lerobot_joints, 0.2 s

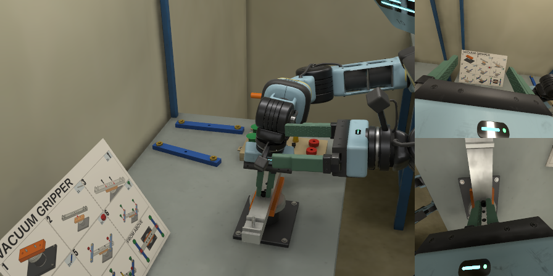R joints 109 -2 -78 76 -106 100 163, 518 69 136, 11 -3 -99, 99 2 11, 12. L joints 23 79 38 138 56 -53 -140, 473 370 437, 98 -15 -8, -16 -98 -9, 110. Torso joints 415. Base. Camera 487 1050 825, 14 -86 -48, -99 -14 -5
{"right_j1.pos": 109.3, "right_j2.pos": -1.8, "right_j3.pos": -78.4, "right_j4.pos": 75.5, "right_j5.pos": -106.1, "right_j6.pos": 99.8, "right_j7.pos": 163.5, "right_grip.pos": 11, "left_j1.pos": 23.5, "left_j2.pos": 79.4, "left_j3.pos": 38.4, "left_j4.pos": 138.5, "left_j5.pos": 55.7, "left_j6.pos": -53.5, "left_j7.pos": -140.4, "left_grip.pos": 100, "t1.pos": 415.0, "forward.pos": 0.0, "left.pos": 0.0, "turn_left.pos": 0.0}

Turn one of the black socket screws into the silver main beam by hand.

{"right_j1.pos": 109.2, "right_j2.pos": -1.7, "right_j3.pos": -78.4, "right_j4.pos": 75.7, "right_j5.pos": -106.0, "right_j6.pos": 99.7, "right_j7.pos": 163.5, "right_grip.pos": 0, "left_j1.pos": 23.5, "left_j2.pos": 79.5, "left_j3.pos": 38.4, "left_j4.pos": 138.5, "left_j5.pos": 55.7, "left_j6.pos": -53.5, "left_j7.pos": -140.4, "left_grip.pos": 100, "t1.pos": 415.0, "forward.pos": 0.0, "left.pos": 0.1, "turn_left.pos": 0.0}
